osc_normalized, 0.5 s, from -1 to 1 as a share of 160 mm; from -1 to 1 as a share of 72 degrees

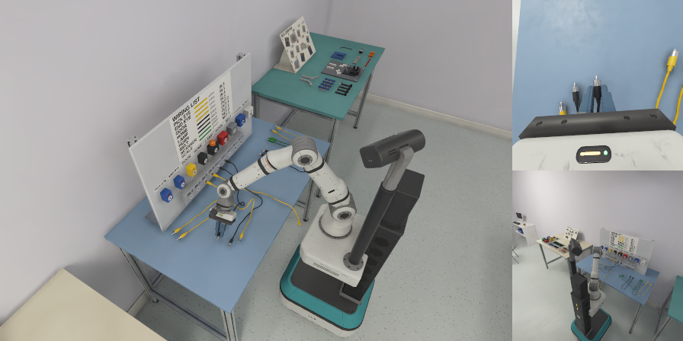R 495 368 49, -6 47 -88, 99 12 0, 13. Base. Camera -20 948 1254, 34 -60 -72, -87 -49 0

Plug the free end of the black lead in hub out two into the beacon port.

[0.266, -0.619, 0.401, 0.001, 0.002, -0.424, 1.00, 0.000, 0.000, 0.000]
